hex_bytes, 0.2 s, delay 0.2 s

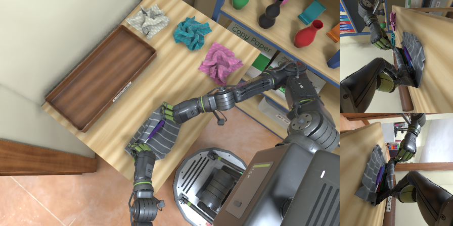R -3 857 231, -70 61 37, -62 -26 -74, 0, tips 14 43 125, 21 52 126, 5 48 126, -13 47 122, -28 49 110. L -120 856 79, -62 57 54, -59 12 -80, 0, tips 16 -42 123, 22 -55 125, 4 -54 125, -13 -50 122, -28 -52 110. Base. Camera 933, 1 97 25, 100 -1 0

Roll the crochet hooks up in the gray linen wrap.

76E81B8597B7850864FFF80080080080080080080080080080080080080080080077B7FE8617EF848807FF3800800800800800800800800800800800800800800800800800800
